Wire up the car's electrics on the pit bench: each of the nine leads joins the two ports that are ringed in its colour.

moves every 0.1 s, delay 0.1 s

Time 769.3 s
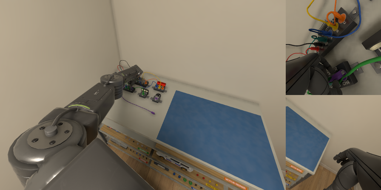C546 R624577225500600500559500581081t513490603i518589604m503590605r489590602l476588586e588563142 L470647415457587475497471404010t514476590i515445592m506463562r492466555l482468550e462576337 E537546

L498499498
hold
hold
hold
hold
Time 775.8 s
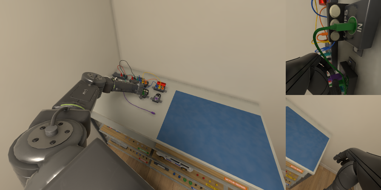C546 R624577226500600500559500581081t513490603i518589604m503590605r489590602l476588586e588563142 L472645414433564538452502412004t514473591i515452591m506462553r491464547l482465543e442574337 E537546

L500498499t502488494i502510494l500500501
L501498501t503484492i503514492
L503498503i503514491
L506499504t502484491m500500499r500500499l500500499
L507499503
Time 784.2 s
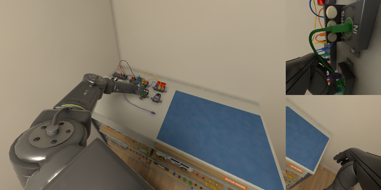C546 R624578226500600500559500581081t513490603i518589604m503590605r489590602l476588586e588563142 L473646415433564538452503412000t512468589i515448593m506462553r492464547l482465543e442576337 E537546

hold
hold
hold
hold
hold
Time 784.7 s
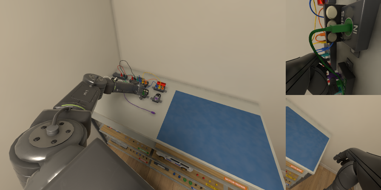C546 R624578226500600500559500581081t513490603i518589604m503590605r489590602l476588586e588563142 L473646415433564538452502412000t512468589i515448593m506462553r492464547l482465543e442576337 E537546

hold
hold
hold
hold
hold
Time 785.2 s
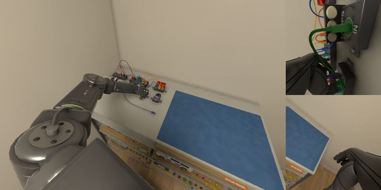C546 R624578226500600500559500581081t513490603i518589604m503590605r489590602l476588586e588563142 L473646415433564538452502412000t512468589i515448593m506462553r492464547l482465543e442576337 E537546

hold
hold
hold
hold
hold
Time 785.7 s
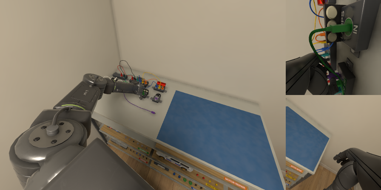C546 R624578226500600500559500581081t513490603i518589604m503590605r489590602l476588586e588563142 L473646415433564538452502412000t512468589i515448593m506462553r492464547l482465543e442576337 E537546

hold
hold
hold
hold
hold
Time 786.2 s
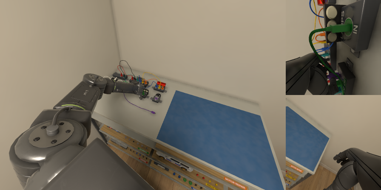C546 R624578226500600500559500581081t513490603i518589604m503590605r489590602l476588586e588563142 L473646415433564538452502412000t512468589i515448593m506462553r492464547l482465543e442576337 E537546

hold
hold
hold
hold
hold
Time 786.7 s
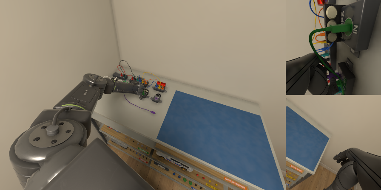C546 R624578226500600500559500581081t513490603i518589604m503590605r489590602l476588586e588563142 L473646415433564538452502412000t512468589i515448593m506462553r492464547l482465543e442576337 E537546

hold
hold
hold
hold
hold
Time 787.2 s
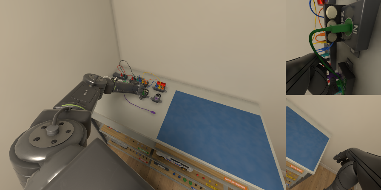C546 R624578226500600500559500581081t513490603i518589604m503590605r489590602l476588586e588563142 L473646415433564538452502412000t512468589i515448593m506462553r492464547l482465543e442576337 E537546

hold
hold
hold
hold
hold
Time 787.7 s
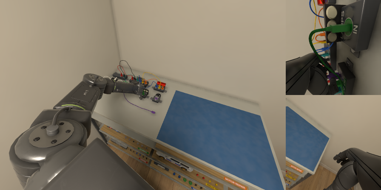C546 R624578226500600500559500581081t513490603i518589604m503590605r489590602l476588586e588563142 L473646415433564538452502412000t512468589i515448593m506462553r492464547l482465543e442576337 E537546

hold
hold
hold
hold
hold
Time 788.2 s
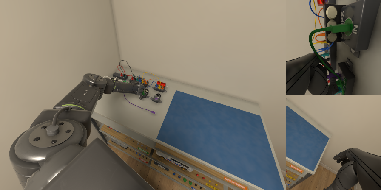C546 R624578226500600500559500581081t513490603i518589604m503590605r489590602l476588586e588563142 L473646415433564538452502412000t512468589i515448593m506462553r492464547l482465543e442576337 E537546

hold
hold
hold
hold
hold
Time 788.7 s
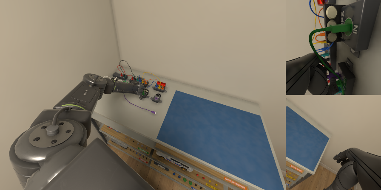C546 R624578226500600500559500581081t513490603i518589604m503590605r489590602l476588586e588563142 L473646415433564538452502412000t512468589i515448593m506462553r492464547l482465543e442576337 E537546

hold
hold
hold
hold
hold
